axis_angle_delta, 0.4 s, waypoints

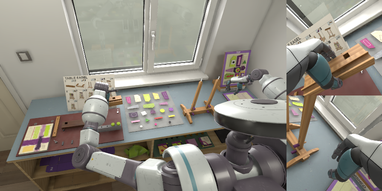R 782 -563 210, 1 -1 -100, 90 43 0, 38, tips 22 29 153, 30 87 154, 6 87 154. L 872 460 180, 0 0 -100, -100 -8 -1, 69, tips 22 -13 153, 34 -103 155, 9 -103 154. Base. Camera -140 383 1112, 73 -16 -67, -19 -98 2

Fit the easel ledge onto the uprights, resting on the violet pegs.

right position: 0.0 0.0 0.0; gripper: 3.9; thumb: 0.0 0.0 0.0; index: 0.0 0.0 0.0; middle: 0.0 0.0 0.0
left position: -2.2 -13.8 6.5; rotation: 0.42 0.12 -0.90 0.8; gripper: 5.5; thumb: 0.3 -3.7 -0.7; index: -0.1 1.9 -0.2; middle: 0.0 1.8 -0.4
base: 0.0 0.0 0.0
